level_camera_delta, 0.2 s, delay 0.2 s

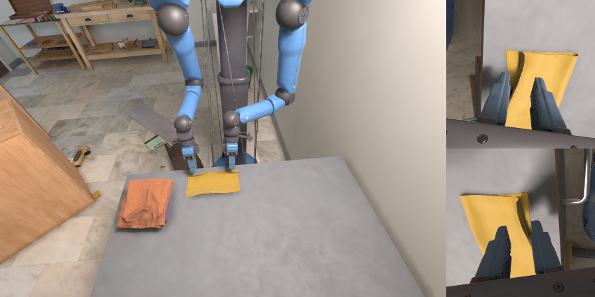R -192 790 609, 9 92 -38, -5 39 92, 28. L -8 790 620, -3 92 -39, 5 -39 -92, 28. Base. Camera 1643, -5 73 68, 100 6 0

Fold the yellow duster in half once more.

R500469497512500500500 L499469498511500501500 B500500500
